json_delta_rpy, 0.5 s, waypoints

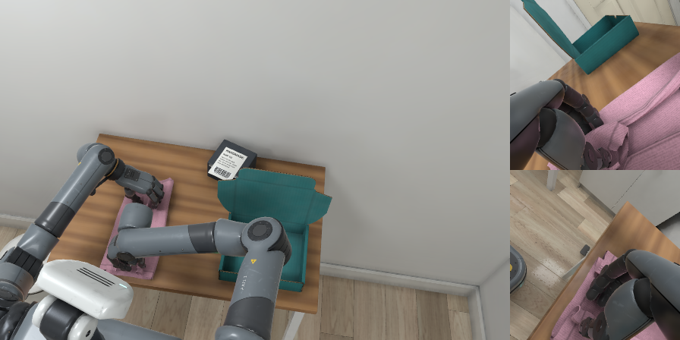R 405 128 31, 5 -37 -93, -12 92 -37, 25, tips 16 26 124, 25 66 125, 6 68 124, -14 65 121. L 600 167 34, 1 -17 -98, -13 98 -17, 26, tips 16 -26 124, 25 -68 124, 6 -68 124, -14 -66 121. Base. Camera -120 -246 1323, 58 9 -81, 25 -97 8

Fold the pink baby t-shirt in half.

{"right": {"position": {"x": -2.0, "y": 16.7, "z": 3.1}, "rotation": {"roll": 15.6, "pitch": 2.1, "yaw": 0.2}, "thumb": {"thumb_x": 0.5, "thumb_y": -0.4, "thumb_z": 0.3}, "index": {"index_x": 0.1, "index_y": 0.8, "index_z": 0.0}, "middle": {"middle_x": 0.0, "middle_y": -0.2, "middle_z": 0.2}, "ring": {"ring_x": -0.4, "ring_y": 2.6, "ring_z": 0.0}}, "left": {"position": {"x": -2.4, "y": 14.0, "z": 5.2}, "rotation": {"roll": 7.7, "pitch": 0.9, "yaw": 0.1}, "thumb": {"thumb_x": 0.2, "thumb_y": -0.1, "thumb_z": -0.3}, "index": {"index_x": 0.2, "index_y": -0.6, "index_z": 0.0}, "middle": {"middle_x": 0.0, "middle_y": 0.4, "middle_z": -0.1}, "ring": {"ring_x": -0.3, "ring_y": -0.8, "ring_z": 0.0}}, "base": {"forward": 0.2, "left": 0.0, "turn_left": 0.0}}
